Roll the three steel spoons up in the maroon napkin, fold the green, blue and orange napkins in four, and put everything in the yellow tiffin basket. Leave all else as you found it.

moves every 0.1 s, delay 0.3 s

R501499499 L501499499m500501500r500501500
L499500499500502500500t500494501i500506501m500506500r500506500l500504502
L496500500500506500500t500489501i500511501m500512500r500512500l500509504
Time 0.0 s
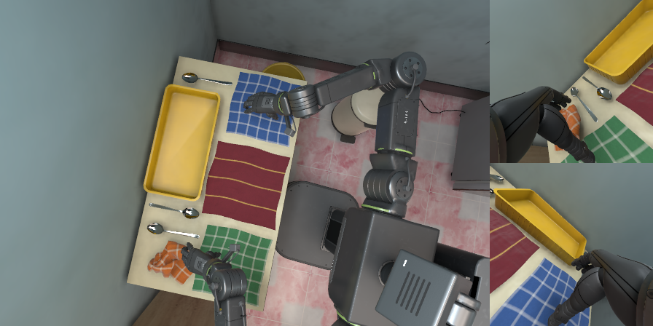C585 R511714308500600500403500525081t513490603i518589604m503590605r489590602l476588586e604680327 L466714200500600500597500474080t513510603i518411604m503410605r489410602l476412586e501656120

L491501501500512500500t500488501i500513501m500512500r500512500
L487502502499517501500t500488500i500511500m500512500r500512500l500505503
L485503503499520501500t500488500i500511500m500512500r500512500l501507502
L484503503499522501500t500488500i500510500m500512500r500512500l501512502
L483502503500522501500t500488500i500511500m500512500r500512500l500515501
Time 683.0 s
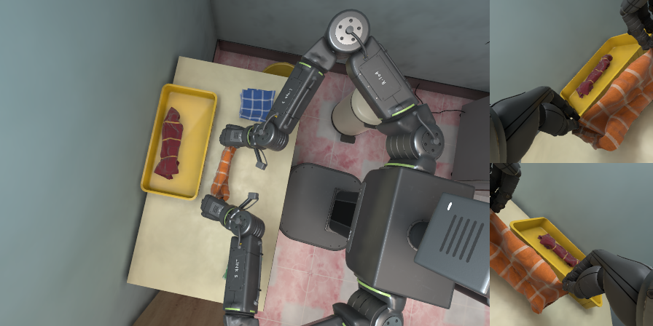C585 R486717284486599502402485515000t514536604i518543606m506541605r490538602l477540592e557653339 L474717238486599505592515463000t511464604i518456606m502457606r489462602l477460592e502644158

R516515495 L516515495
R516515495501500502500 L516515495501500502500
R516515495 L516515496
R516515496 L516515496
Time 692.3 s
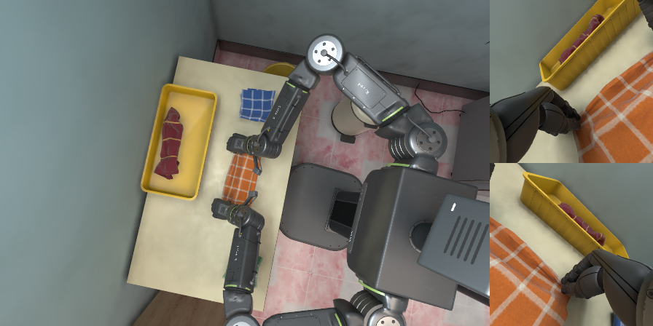C585 R490746282500600500403500525000t513532606i521541605m504542606r489538602l477540591e551669334 L479746234500600500597500475000t512465605i519456606m503459605r490462602l477460592e498663163

Ri498482491
hold
hold
R501502501 L501501500
R502498500 L502497500
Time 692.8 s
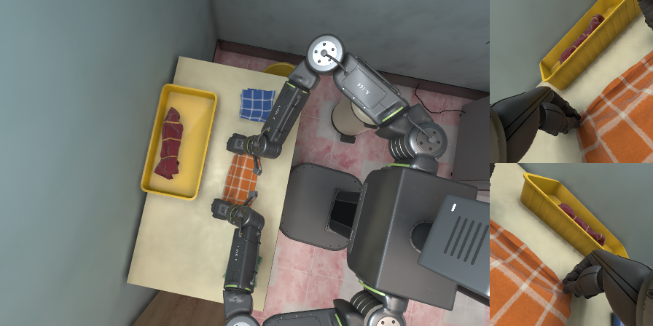C585 R490746282500600500403500525000t511534606i518543606m505543606r489538602l477540591e551669334 L479746234500600500597500475000t512464605i519456606m506458605r490462602l477460592e498663163

R504493500 L503492499
R505489499 L505488499
R506485499 L506484498
R506483498 L506483498
R505483499 L505483498
R505484498i498486493 L505484499
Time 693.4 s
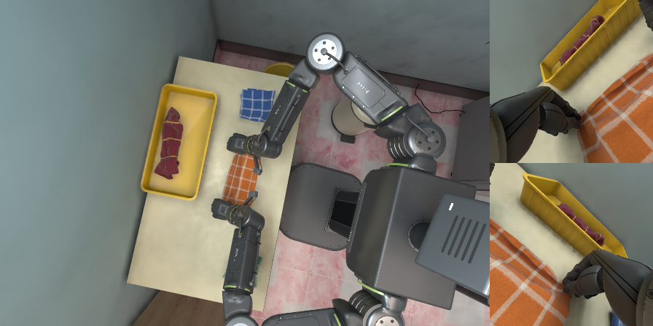C585 R490745282500600500403500525000t511534606i518543606m505543606r489538602l477540591e551668334 L479745234500600500597500475000t513464605i519456606m506458605r490462602l477460592e498662162

R505485498 L505486499
R504489498t503504498i499498499m499495497r500503500l500501500 L504489499
Rt502498500i500501500m499497498r500504500l500504500
Rt503501499i500499500m499496498
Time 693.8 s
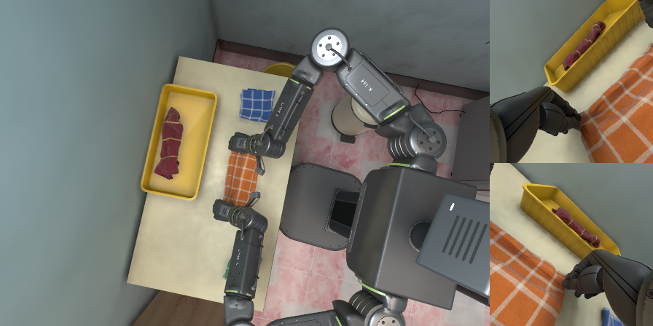C585 R492739282500600500403500525000t510541604i518539604m505544607r489538602l477540591e552665336 L481739233500600500597500475000t513464605i519456606m506458605r490462602l477460592e499659161

Rt504513495i499494498m500494497
Rt504510496i499495498m500495497
Rt502502499i500499500m500498499
Rt502498500i501502500
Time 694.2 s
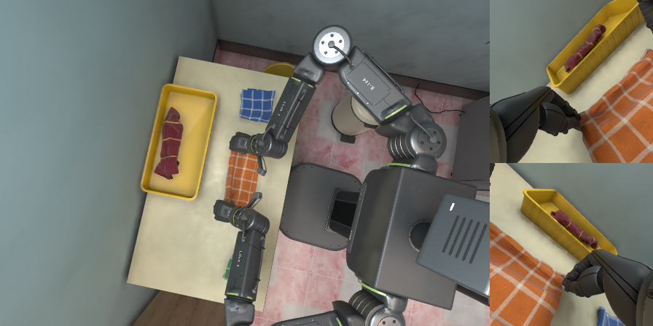C585 R493737282500600500403500525000t510537604i518541605m503544606r489541602l477543591e553664336 L482736233500600500597500475000t513464605i519456606m506458605r490462602l477460592e499657160

hold
Rt502501500
hold
Rt502502499
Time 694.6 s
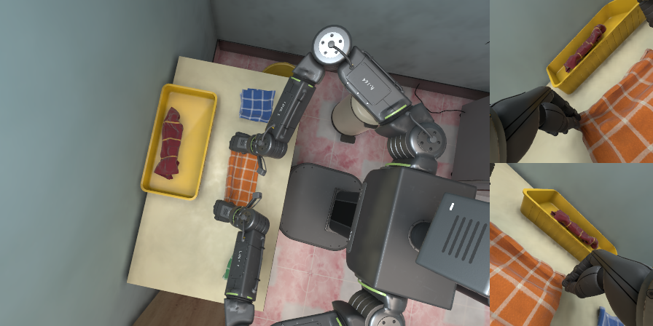C585 R493737282500600500403500525000t509537604i518539605m502543606r489542602l477544591e553664336 L482736233500600500597500475000t513464605i519456606m506458605r490462602l477460592e499657160

Rt502501499
hold
Rt502503499
Rt502504499i501502501m501498499
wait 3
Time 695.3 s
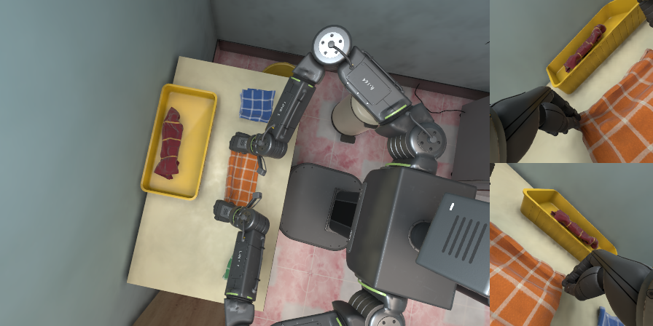C585 R493737282500600500403500525000t510536603i518539604m503543606r489542602l477544591e553664336 L482736233500600500597500475000t513464605i519456606m506458605r490462602l477460592e499657160

Rt501502499
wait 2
Rt501503499
hold
Rt501502500m500498499r500501500
R500500499t501495501i501505501m500504500r500506501l499506501
R499501499t501485501i501515502m500510500r500515501l498513501
R497502498t501481501i501519501m500516500r500517500l500515500
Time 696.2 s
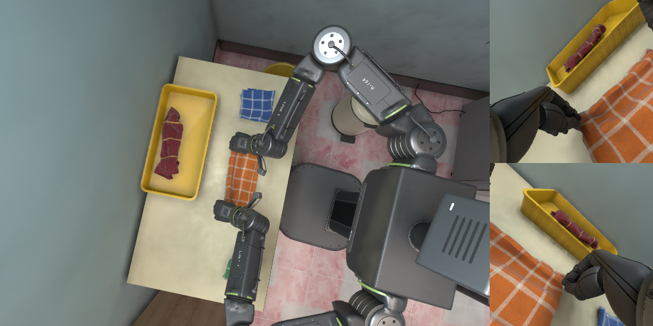C585 R493737282500600500403500525000t510537603i519541605m503543606r489542602l477544591e553664336 L482736233500600500597500475000t513464605i519456606m506458605r490462602l477460592e499657160

R496502497i500516500m500513499l500510500
R496502497i499510499l501507500
R496502497i499505499m500503500
R496503497t501499500i499502499
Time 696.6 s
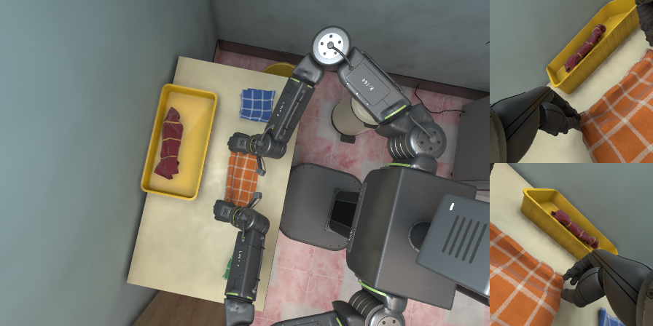C585 R492737281500600500403500525020t511522605i520554608m503555606r489557603l476557592e553664336 L482736233500600500597500475000t513464605i519456606m506458605r490462602l477460592e499657160

R496503497i499500499
R497502497t501501500e495499496
R497502497 Le500498502
hold
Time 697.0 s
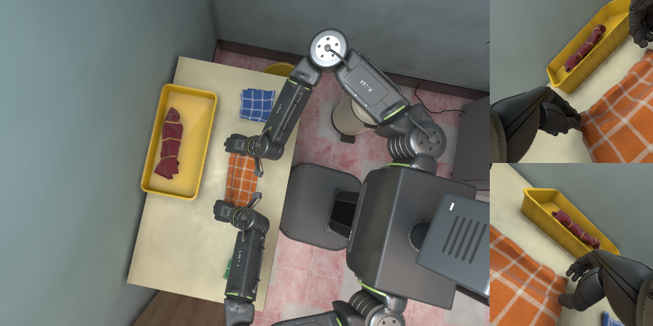C585 R491738281500600500403500525031t512517604i519561606m503560605r489561603l477562592e551665335 L482736233500600500597500475000t513464605i519456606m506458605r490462602l477460592e499657160

R499500498
R500500499
hold
hold
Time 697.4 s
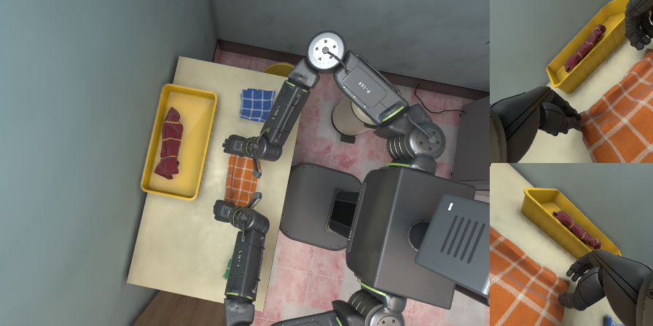C585 R489739280500600500403500525030t512518604i518561606m503560605r489561603l477562592e550665333 L482736233500600500597500475000t513464605i519456606m506458605r490462602l477460592e499657160

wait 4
R501499501
hold
hold
hold
R501504499
R501509499
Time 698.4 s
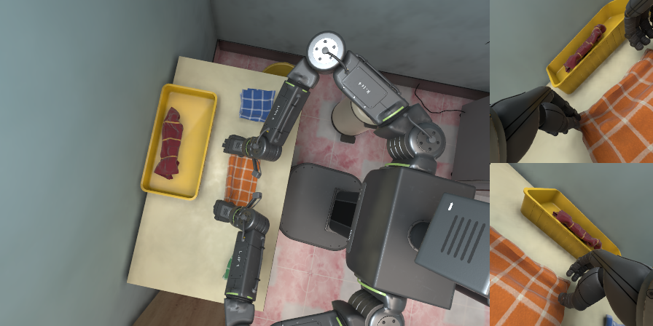C585 R489739280500600500403500525030t512518604i518561606m503560605r489561603l477562592e550665333 L482736233500600500597500475000t513464605i519456606m506458605r490462602l477460592e499656160

R501513499
R501515500
R501515500
R501514500
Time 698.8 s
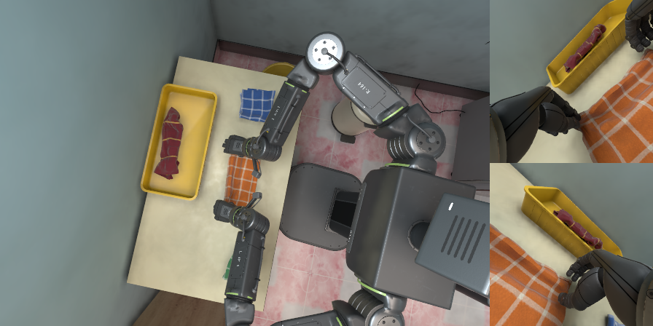C585 R489740280500600500403500525030t512518604i518561606m503560605r489561603l477562592e550666333 L482736233500600500597500475000t513464605i519456606m506458605r490462602l477460592e499656160

R501510500
hold
R501502499
hold
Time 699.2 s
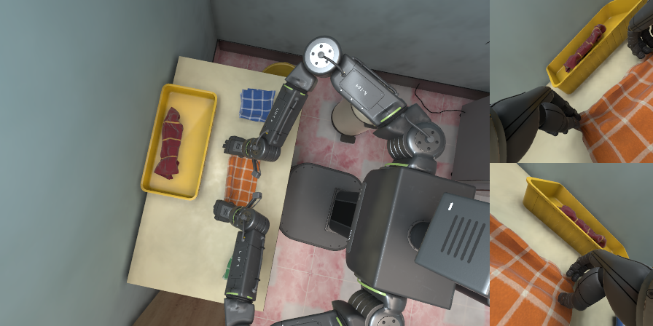C585 R489746280500600500403500525030t512518604i518561606m503560605r489561603l477562592e549669333 L482736233500600500597500475000t513464605i519456606m506458605r490462602l477460592e499656160

Rt500499500
Rm500501500
Rt500505500i500494500m500495500r500494500l500496499
hold
Ri500494500r500494500l500495500
Rt501505500i500494500m500495500r500494500l500495500
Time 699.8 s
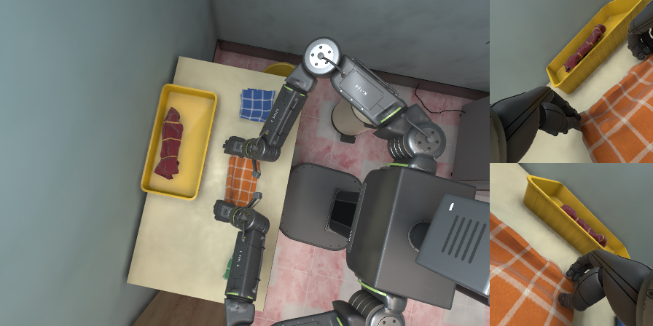C585 R489746280500600500403500525030t512518604i518561605m503560605r489561603l477562592e549670332 L482736233500600500597500475000t513464605i519456606m506458605r490462602l477460592e499657160

Ri500494500m500495500r500494500l500495500
Rt500505500i500493499m500495500r500494499l500495500
Rt500505500i500492499m500495500r500494499l500495500
Rt500505500i500493500m500495500r500494500l500495500
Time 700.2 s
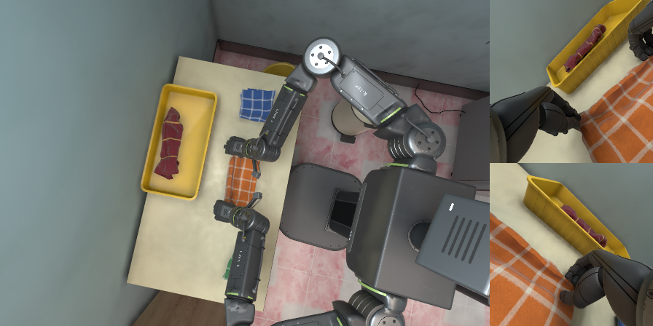C585 R489746280500600500403500525018t512523605i518555606m503554605r489552603l477555592e549670332 L482736233500600500597500475000t513464605i519456606m506458605r490462602l477460592e499657160

Rt500505500i500495500m500495500l500495500
Rt500506500i499494500m500495500r500495500l500495500
Rt500507500i499494499m500495500r500494500l501495500
Rt500507500i500494499m500495500l501495500
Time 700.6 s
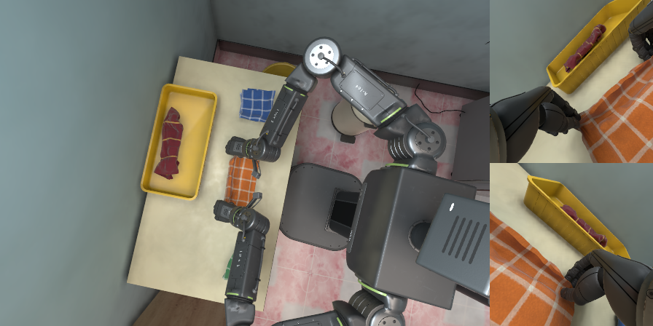C585 R489746280500600500403500525008t512527605i518547606m503547605r489545602l476549592e549670332 L482736233500600500597500475000t513464605i519456606m506458605r490462602l477460592e499657160

Rm500495500l500495500
Rt501511497i500496499m500498499l500496500
Rt502523491i498490496m501495497
Rt504533484i497484492m501492495
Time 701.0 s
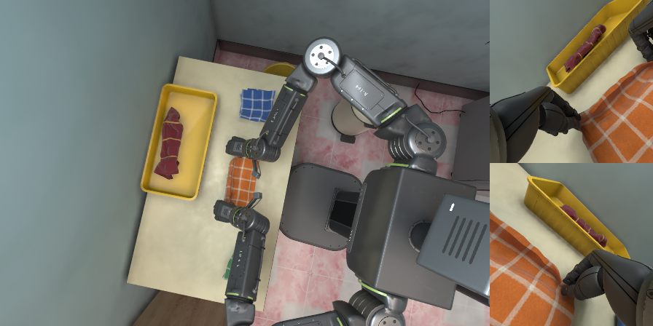C585 R489746280500600500403500525000t512530606i518542605m503542606r489539603l477543592e549669332 L482736233500600500597500475000t513464605i519456606m506458605r490462602l477460592e499657160

Rt505535482i498482491m501490495
Ri498482491
hold
hold
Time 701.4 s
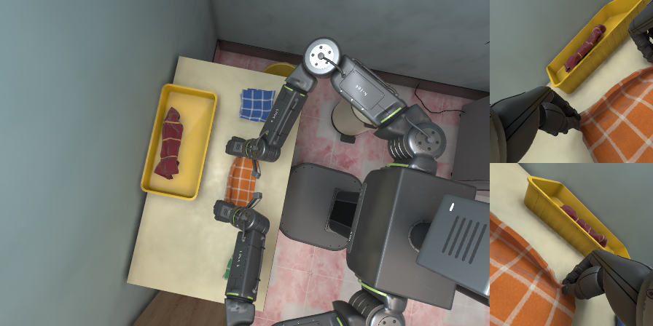C585 R489746280500600500403500525000t512532605i518541605m503541605r489538602l477540592e549669332 L482736233500600500597500475000t513464605i519456606m506458605r490462602l477460592e499657160

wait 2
R502497499
R504493499
R505488499
R506484499e501490501
R506483499e501489501
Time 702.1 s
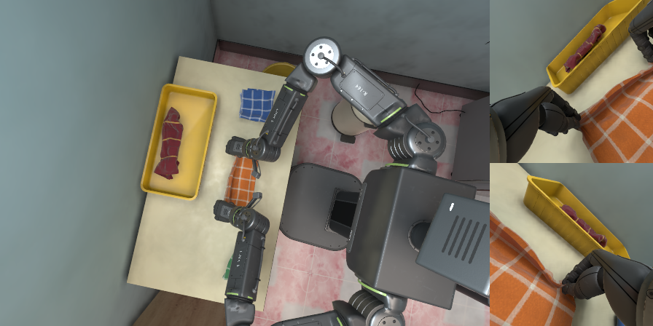C585 R489746280500600500403500525000t512532605i518541605m504542606r489538602l477540592e549669332 L482736233500600500597500475000t513464605i519456606m506458605r490462602l477460592e499657160

R506484498e500489500
R505484498
R505485498
hold
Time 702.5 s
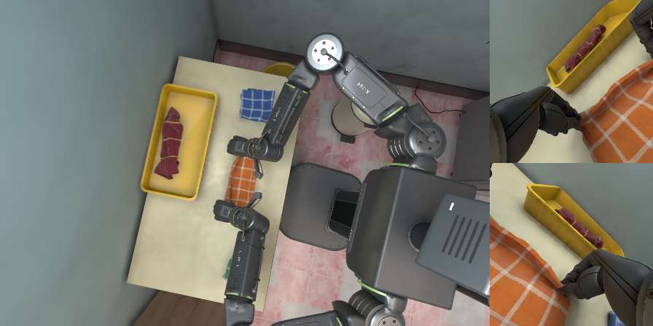C585 R491741280500600500403500525000t512532605i518541605m504542606r489538602l477540592e550667333 L482736233500600500597500475000t513464605i519456606m506458605r490462602l477460592e499656160

hold
hold
R501499500
hold
